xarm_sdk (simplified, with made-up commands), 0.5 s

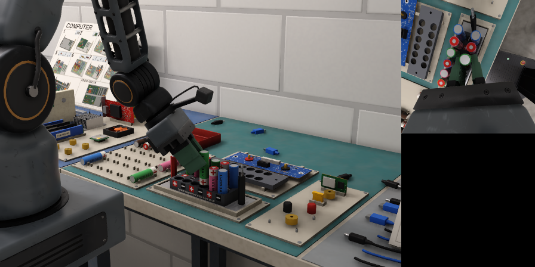R 415 -64 881, 25 -56 -79, -91 -41 0, 16. Base. Camera -319 -603 1213, 78 56 -29, 58 -81 -1
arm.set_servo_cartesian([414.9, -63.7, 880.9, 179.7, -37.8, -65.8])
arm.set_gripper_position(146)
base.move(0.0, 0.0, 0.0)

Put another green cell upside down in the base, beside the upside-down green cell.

arm.set_servo_cartesian([414.9, -64.3, 872.7, 179.7, -37.8, -65.8])
arm.set_gripper_position(1)
base.move(0.1, 0.0, 0.0)
